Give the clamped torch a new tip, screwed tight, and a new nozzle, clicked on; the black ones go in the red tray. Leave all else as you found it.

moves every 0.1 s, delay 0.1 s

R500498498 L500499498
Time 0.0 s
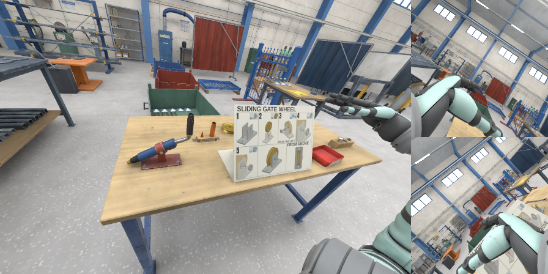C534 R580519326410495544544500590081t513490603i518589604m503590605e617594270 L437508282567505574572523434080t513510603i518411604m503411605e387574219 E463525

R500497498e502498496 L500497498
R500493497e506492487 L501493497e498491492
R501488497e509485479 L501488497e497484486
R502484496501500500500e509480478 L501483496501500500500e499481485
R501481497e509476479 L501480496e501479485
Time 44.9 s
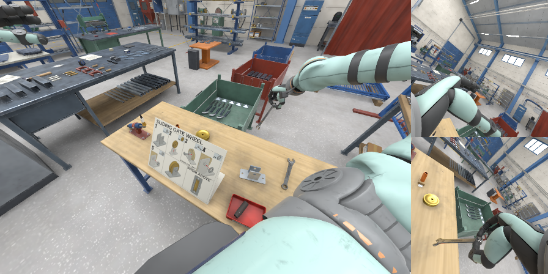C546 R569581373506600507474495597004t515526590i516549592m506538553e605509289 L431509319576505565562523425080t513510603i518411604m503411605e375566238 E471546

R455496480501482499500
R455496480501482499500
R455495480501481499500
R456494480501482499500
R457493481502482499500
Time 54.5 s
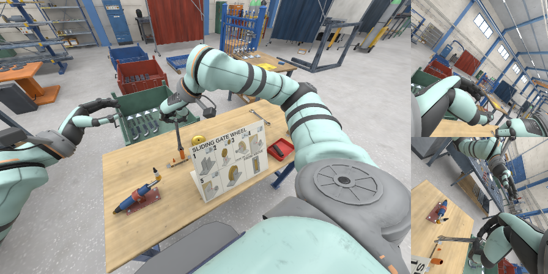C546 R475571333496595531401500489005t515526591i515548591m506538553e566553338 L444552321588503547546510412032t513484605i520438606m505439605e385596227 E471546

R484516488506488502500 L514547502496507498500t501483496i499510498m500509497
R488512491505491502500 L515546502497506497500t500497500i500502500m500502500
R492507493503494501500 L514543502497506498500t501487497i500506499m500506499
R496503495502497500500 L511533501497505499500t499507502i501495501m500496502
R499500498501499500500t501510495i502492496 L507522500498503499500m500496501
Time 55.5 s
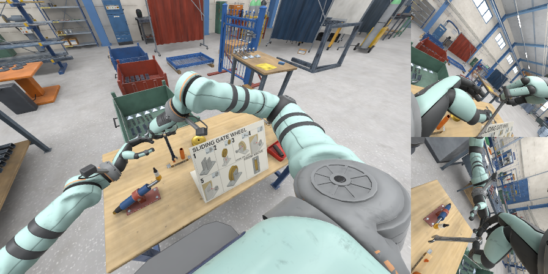C546 R466580328487591539405500469004t515526590i517549592m506538553e559563339 L454586322595500532532500405027t512481604i520441606m505440605e387599222 E471546

hold
hold
hold
L501497498
hold
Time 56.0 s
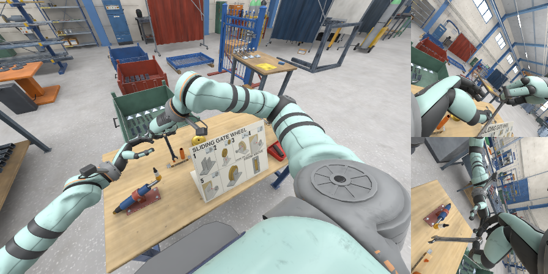C546 R466580328487591539405500469004t515526590i517549592m506538553e559563339 L454586322595500532532500405028t512481604i520441606m506440605e387599223 E471546

hold
hold
L507499501499500497500
L514500503497499494500
L518501504496499492500
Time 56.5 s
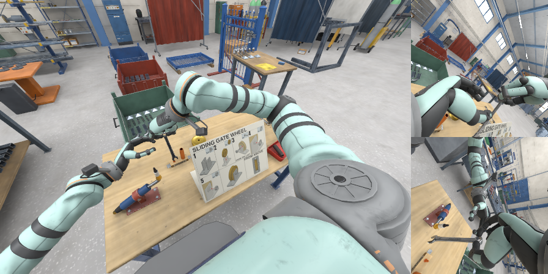C546 R466580328487591539405500469004t515526590i517549592m506538553e559563339 L456586323595497532532497405028t512481604i520441606m505440605e389601223 E471546

L521500504496499492500
L520499505497499495500
L518498505
L511497502
hold
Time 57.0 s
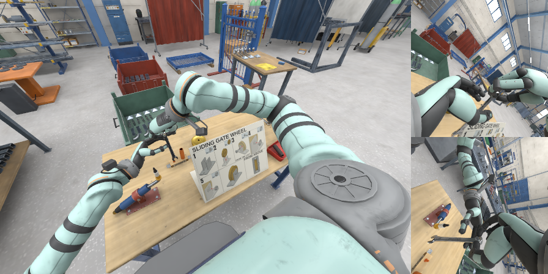C546 R466580328487591539405500469004t515526590i517549592m506538553e559563339 L466586326594490533532489406028t512481604i520441606m505440605e402612226 E471546

Rt502509496i500491494
hold
hold
hold
Lt500495500i500506500m500505500
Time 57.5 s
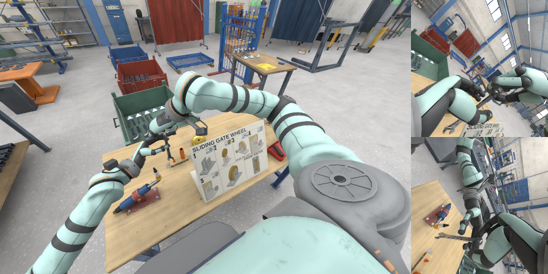C546 R466580328487591539405500469005t516526590i515548592m506538553e559563339 L466586326594490534533489406028t512481604i520441606m505440605e404613227 E471546

hold
Lt500495500i500506500m500505500
Lt500496500i500506500m500505500
Lt500497500i500506500m500505500
Lt500497500i500506500m500505500
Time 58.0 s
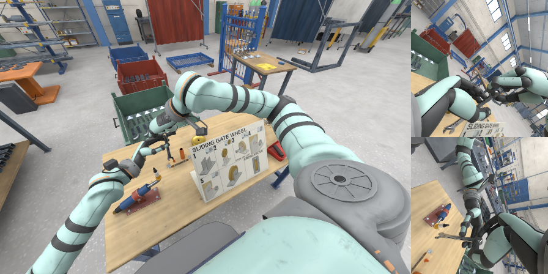C546 R466580328487591539405500469005t516526591i515548591m506538553e559563339 L466586326594490534533489406014t513475604i520449606m505447605e404613227 E471546

Lt500496500i500507500m500505500
Lt500496500i500507500m500505500
Lt500496500m500505500
Lt500496500i499502499m500506500
Lt500496500i499500499
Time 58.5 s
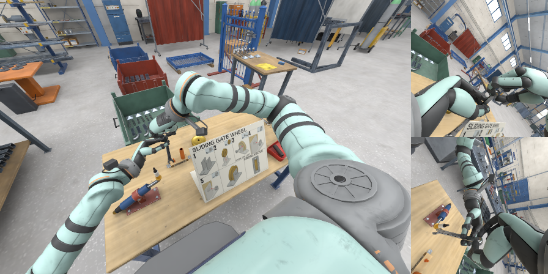C546 R466580328487591539405500469005t517526591i515548591m506538553e559563339 L466586326594490534533489406002t513470605i521456606m506455606e404613227 E471546

Lt501489496i498509497m499505497
Lt503477489i496515493m499509493
Lt504468481i494519490m498513490
Lt504469483
Li493519490m497513492
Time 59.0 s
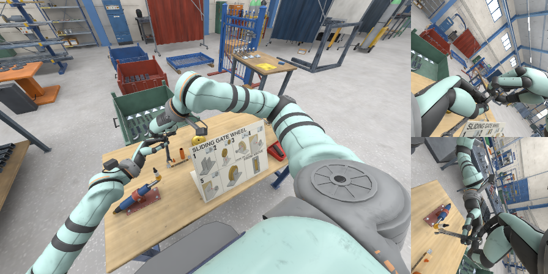C546 R466580327487591539405500469005t517526591i515548591m506538553e559563339 L466586326594490534533489406000t513467604i520457606m507458604e404613227 E471546

hold
Lt504470483i493519490
hold
hold
hold
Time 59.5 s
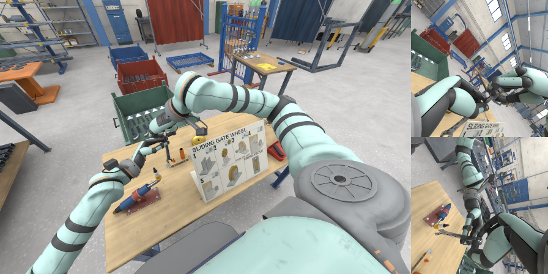C546 R466580327487591539405500469005t517526591i515548591m506538553e559563339 L466586326594490534533489406000t513467604i521457606m505458604e404613227 E471546

Lt502484493i496510496m499507496
Lt500501500i501500500m500501500
Rt499510496i502492496 Li500499500m500499500
Lt500501500i501499500m500498500
Lt500501500i500498500m500498500
Lt500502500i500498500m500497500
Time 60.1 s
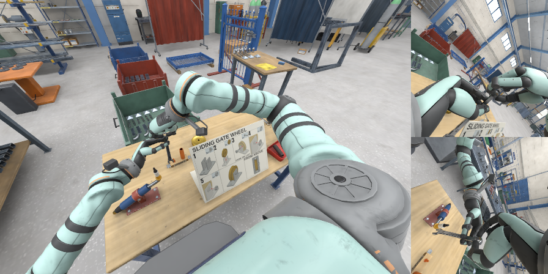C546 R466580328487591539405500469004t516526591i517548592m506538553e559563339 L466586326594490534533489406001t513470604i521455606m505456605e404613227 E471546

Lt500506500i500490499m500493500
Li499492499
Lt500502500i499495499
Li499499500m500498500
hold
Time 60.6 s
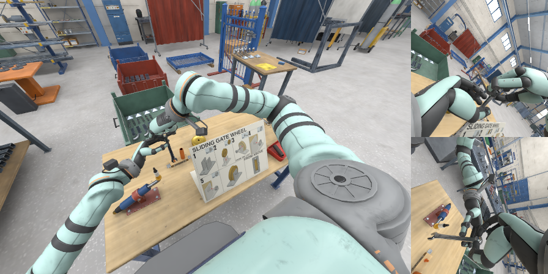C546 R466580328487591539405500469004t515526591i517549592m506538553e559563339 L466586326594490534533489406014t513475604i521447605m505449605e404613227 E471546

hold
L498499498
L496499497
hold
hold
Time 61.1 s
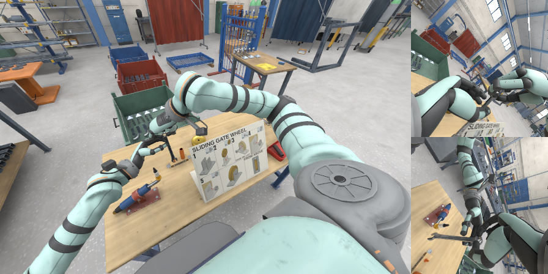C546 R466580328487591539405500469004t515526591i517549592m506538553e559563339 L465586326594490534533489406014t513474604i520447605m505448605e402612226 E471546

hold
L500499499t500498501i500503500m500502501
Lt500496501i500505500m500504501
Lt500495500i500505500m500504500
Lt500494500i500506500m500506500
Lt500494500i500506500m500506500
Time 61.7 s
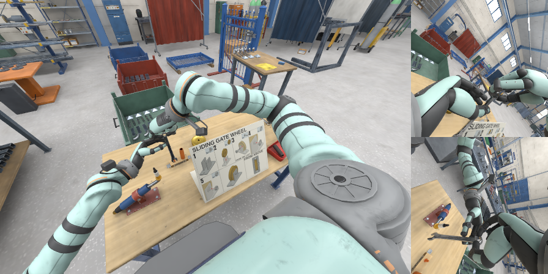C546 R466580328487591539405500469004t515526591i517549592m506538553e559563339 L465586326594490534533489406007t513471605i520451606m505451606e402612226 E471546

Lt500495500i500506500m500505500
Lt501494498i499504499m500503499
Lt502481492i497509496m500508495
Lt504470483i495514492m499513491
Lt505467480i495516491m498515490
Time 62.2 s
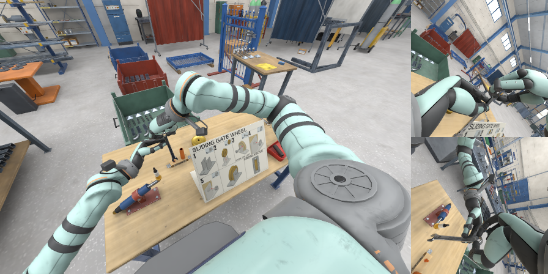C546 R466580328487591539405500469004t515526591i517549592m506538553e559563339 L465586326594490534533489406000t513467605i520456606m505456606e402612226 E471546

Li494517491m498516490
Rt503509496i500491494 Lt502482489i494510495m499509495
Rt502506498i500493496 Lt501493496i497507497m500501500
Rt501503499i499496498 Lt501497499i498505498m500498502
Ri500496498 Lt500500501i498503499m500497502
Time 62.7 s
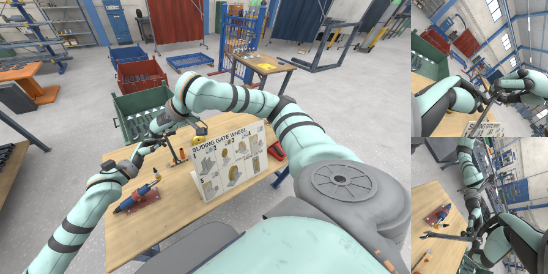C546 R466580327487591539405500469004t516526590i516548592m506538553e559563339 L465586326594490534533489406000t514451598i520462603m504466599e402612226 E471546

Lt500504502i498501500m500496503
Lt500508504i499499501m501494504
Lt500510504i499498501m501493504
Lt499510504i500499501
Lt499509503
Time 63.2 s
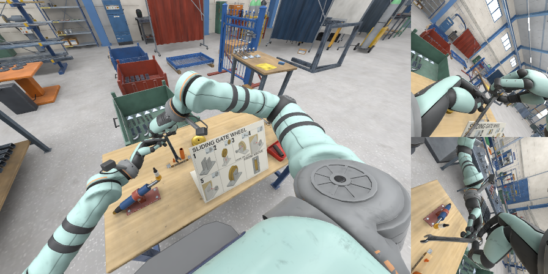C546 R466580328487591539405500469005t516526591i515548592m506538553e559563339 L465586326594490534533489406000t513453600i520459605m504465600e402612226 E471546

Lt498509502i501500500
Lm500493504
hold
Li501499500m500492505
Lt497508502i501499501
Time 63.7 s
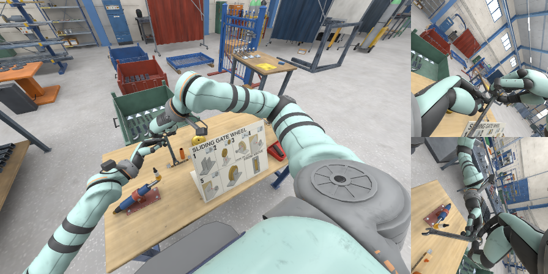C546 R466580328487591539405500469005t516525591i515548592m506538553e559563339 L465586326594490534533489406000t513455599i521459605m504466600e402612226 E471546

hold
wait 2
Lm499492505
Lt496508502i501498501
hold
hold
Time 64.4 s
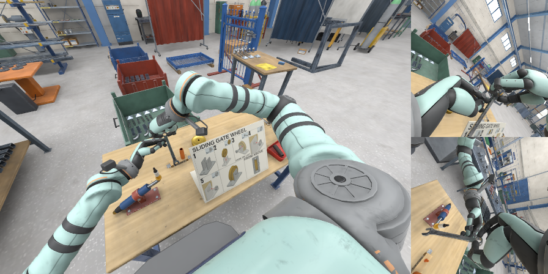C546 R466580328487591539405500469005t516525591i515548592m506538553e559563339 L465586326594490534533489406000t513456598i522459605m504466600e402612226 E471546

hold
Lt496507502i501498501
Li502498501
hold
Lt495507502
hold
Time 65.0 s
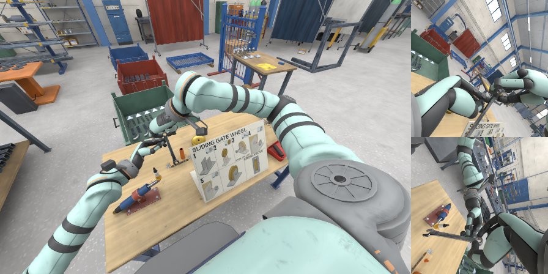C546 R466580328487591539405500469005t516525591i515548592m506538553e559563339 L465586326594490534533489406000t513457598i523458606m504466599e402612226 E471546

hold
L495499496t495509502i501497501m499490506
L490499494499500500500t495515503i502491502m499484507
L492499495497500499500t495522503i502484503m499477506
Rt499505498i501496498 L496499496494500498500t495522502i501484502m500478504
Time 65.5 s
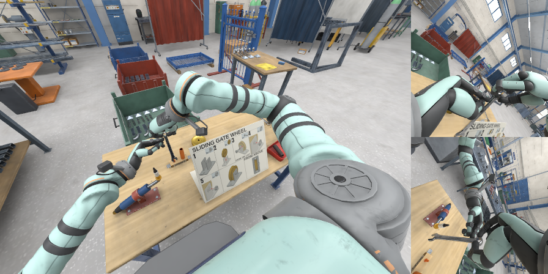C546 R466580328487591539405500469003t516526591i515547591m506538553e559563339 L463586325594490534533489406000t513460598i524455606m504463602e400611225 E471546

Rt499504498i500497499 L499499495491500497500t499513502i499489501
Rt499501501i500500502m500499509 L500498495489500497500i498494499m501495500
Rt499503502i500498502 L501498497492500498500t502502502i498496499
L501498498i498498498
Rt500504501 Li499500498m501500500
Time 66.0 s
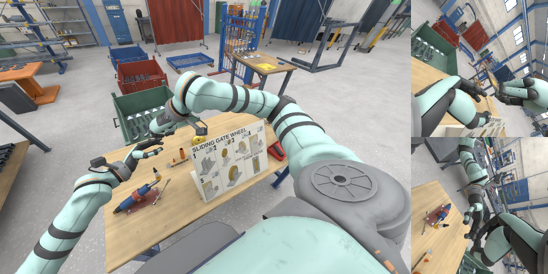C546 R466580328487591539405500469000t515531590i516544591m506536560e559563339 L462586323593491535532473409027t510481602i523441608m504441606e400611224 E471546

Rt500505500 Lt501499501i499500499
Rt500502498i500497498 Lt501499501
Rt500502498m500500498 Lt501499501i499500500
Ri501497498m500500497
Lt502499501i499501499
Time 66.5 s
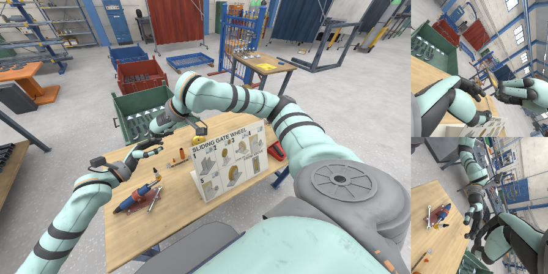C546 R466580328487591539405500469000t514534591i516543592m506536561e559563339 L462586323593491535532473409027t511481603i521441606m505441606e400611224 E471546

Rm500500498
Rm500500498
R499503497500501500500i500498499 L495499497
R494512493500503500500t500496500i499505500m500500501 L483500492
R489522488500504500500t500489501i498513500m499500504 L470502488500499501500
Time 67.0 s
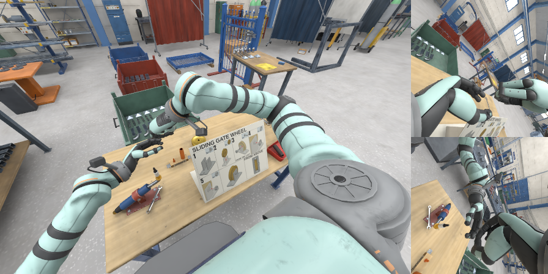C546 R466580327487591539405500469000t514534590i516543592m506537558e558563339 L461586323593491535532473409025t513480604i520442605m505441606e399611223 E471546

R485532485501506500500t500486501i498516500m499500505 L460502486499497503500
R483538482501507500500m500500502 L455502487497495505500
R483539481500508500500t500494499m500500501e478533491 L457501491496491509500
R484540482500508500500e477535487 L459501494495488513500
R484540483500507500500 L457502496493486515500
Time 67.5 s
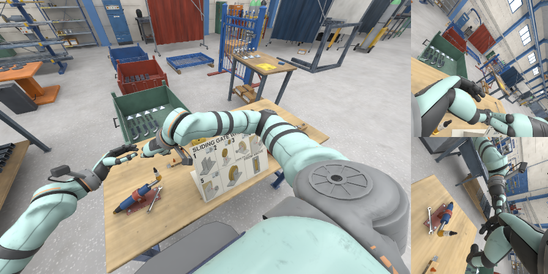C546 R458599320492591541402500481015t514520591i514559592m505536562e549576336 L440588317590501543542472413025t513480604i520442605m505441606e387601211 E471546

R484539483500507501500 L455502496493485515500
R484539482501508501500 L453502496493485516500
R484540482501508500500 L452501496493485516500
R483540482500507500500 L452501496493484516500
R483539483500507500500 L454502496493484516500
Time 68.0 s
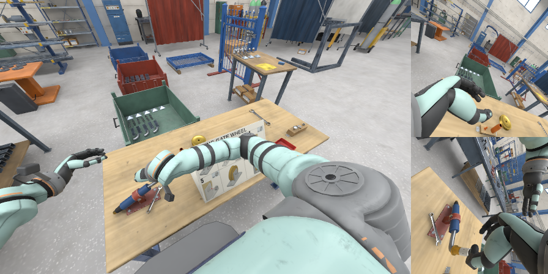C546 R448622310499591542400500496016t514519590i514559592m505536562e537594326 L413591316570532563571479432025t513480604i520442605m505441606e381593203 E471546

R484540483501508500500 L455502497493485516500
R485540483501508501500 L459502497493486515500
R484540484500507501500 L465501498494487513500
R484539484500507501500e481513476 L473501499496490510500
R485537484500507500500e481510477 L482501499497493507500
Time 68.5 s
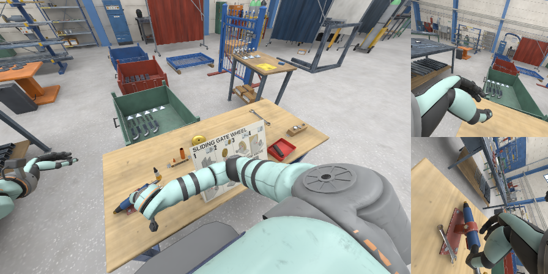C546 R439645301505591542401500511016t514519590i514559592m505536562e527607312 L387593314539556573590494456025t513480604i520442605m505441606e378588202 E471546

R487532486500506500500e483508478 L489500499498496505500
R491524490500505501500 L495499499499498502500
R495514494500503501500
R499506497
R501502499 L503498500500500501500
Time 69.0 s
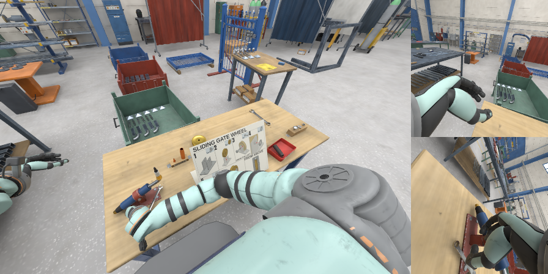C546 R432661295509590542402500521016t514519590i514559592m505536562e519611301 L381594314530561573593499463025t513480604i520442605m505441606e378587203 E471546

hold
hold
hold
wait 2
R502498500
R503498500 L502498500
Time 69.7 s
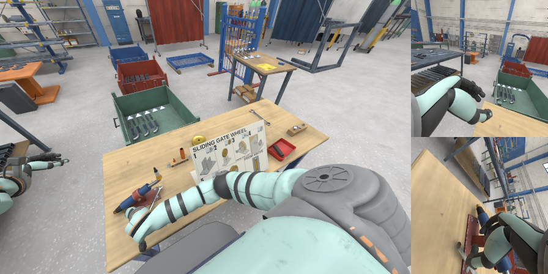C546 R432662295509590542402500521016t514519590i514559592m505536562e519611301 L381594314529561573593500463025t513480604i520442605m505441606e378588203 E471546

hold
hold
L502498500
hold
R501501501500500499500
R503508505499500497500
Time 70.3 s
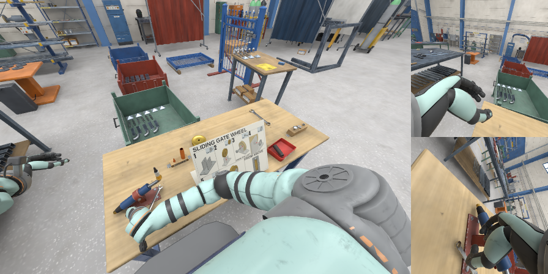C546 R432662295509590542402500521016t514519590i514559592m505536562e519611301 L381594314529561573593500463025t513480604i520442605m505441606e378588203 E471546

R504515508498499495500
R504519509498499494500
R504520508499499495500
R503518505499499497500
R502515502
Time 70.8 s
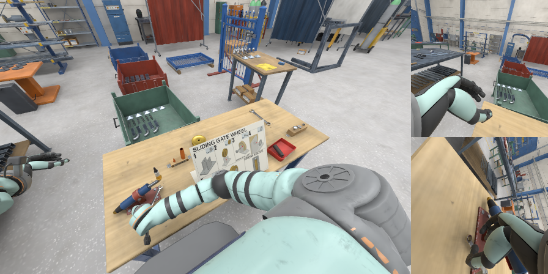C546 R434672299517590540402510520016t514519590i514559592m505536562e517610301 L381594314529561573593500463025t513480604i520442605m505441606e378588203 E471546

R502512500
R502508500500500500500e496498499
R501503500
hold
hold
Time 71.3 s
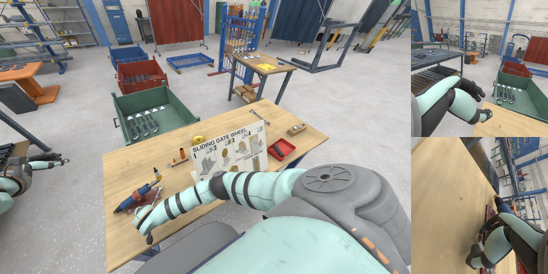C546 R434678299518590539402510519016t514519590i514559592m505536562e516610300 L381594314529561573593500463025t513480604i520442605m505441606e378588203 E471546

R502499499
Rt500504500i500496500
Ri500495500
Rt500504500i500495500
Rt500503500i500495500
Ri500495500
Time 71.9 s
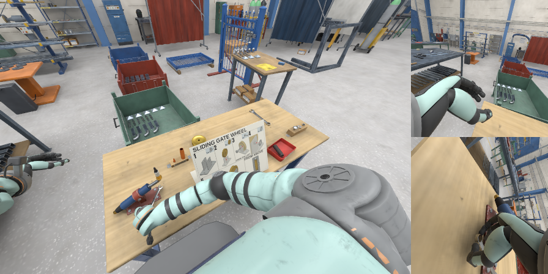C546 R434678299517590539402510519011t514522590i514555592m505536562e516610300 L381594314529561573593500463025t513480604i520442605m505441606e378588203 E471546

Rt500502500i501495500
R501498500t500503500i501495500
Rt500503500i500495500
Rt500500499i500498499
Rt501503498i501496497m500500499
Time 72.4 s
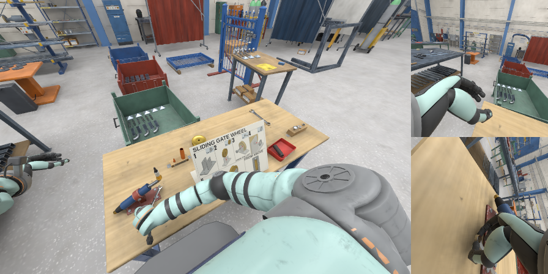C546 R434678299517590539402510519005t514525591i515549593m505536562e516610300 L381594314529561573593500463025t513480604i520442605m505441606e378588203 E471546

Rt501507497i502493495m500500497
Rt501509496i502492495
Rt501509497i502491496m500500497
Ri501491496m500500497
hold
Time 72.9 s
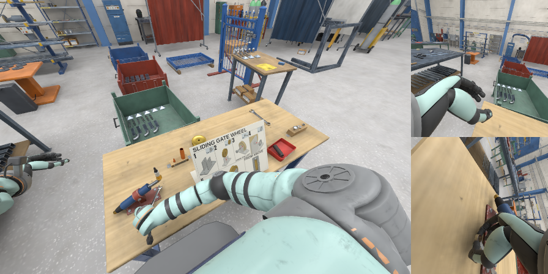C546 R434678299517590539402510519004t515526590i517548591m505536559e516610300 L381594314529561573593500463025t513480604i520442605m505441606e378588203 E471546

Rm500500497
hold
R501495499
R501485499501500503500t501509496m500500498
R502476500501500505500
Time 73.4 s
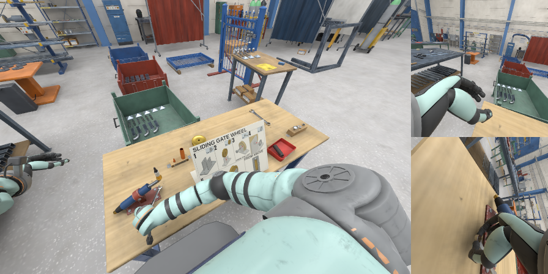C546 R434677299517590539402510519004t515526590i516548592m505536555e516610300 L381594314529561573593500463025t513480604i520442605m505441606e378588203 E471546

R503472500501500505500
R502470498501500505500i501491495m500501499
R501468497501500504500e504498507
R501468496501500502500e501497506
R500467495501500501500e499498503
